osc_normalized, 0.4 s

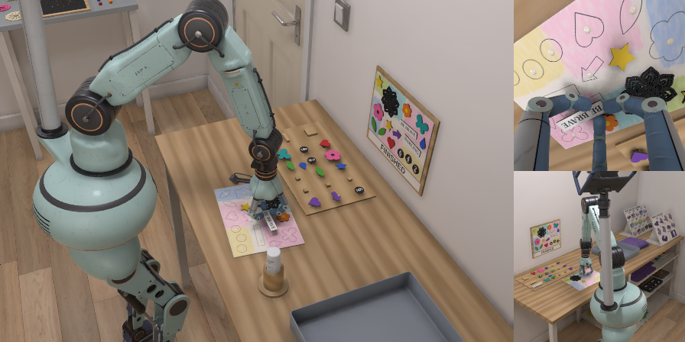R 290 -321 822, 1 0 -100, 99 14 1, 19, tips 0 -20 133, 13 7 132, -15 9 133. Base. Camera -451 -1208 1968, 48 59 -65, 78 -63 -1

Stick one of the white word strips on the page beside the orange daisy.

[-0.012, -0.002, -0.008, 0.000, 0.000, 0.000, 0.94, 0.000, 0.000, 0.000, 0.000, 0.000, 0.000, 0.000, 0.000, 0.000, 0.000, 0.000, 0.000]
